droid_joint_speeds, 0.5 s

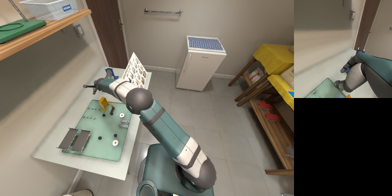R joints -60 55 63 13 48, 424 709 211, -22 51 -83, 92 40 0, 17, tips 15 24 124, 15 69 126, 6 43 74. Torso joints 660. Base. Camera 10 189 803, 59 13 -80, 21 -98 0

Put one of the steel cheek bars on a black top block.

[0.00, 0.00, 0.00, 0.00, 0.00, 0.83, 0.000, 0.000, 0.000, 0.000, 0.000, 0.000, 0.000, 0.000, 0.000, 0.000, -0.166, 0.001, -0.028]
